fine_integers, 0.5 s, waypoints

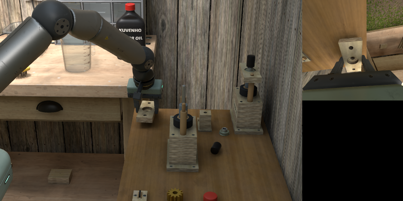R 507 496 42, 4 34 -94, -99 11 -1, 54. Camera 578 -954 748, -4 91 -42, 100 4 -1
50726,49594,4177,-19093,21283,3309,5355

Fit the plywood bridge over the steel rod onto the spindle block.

54783,39781,19675,-19732,20851,3451,4047
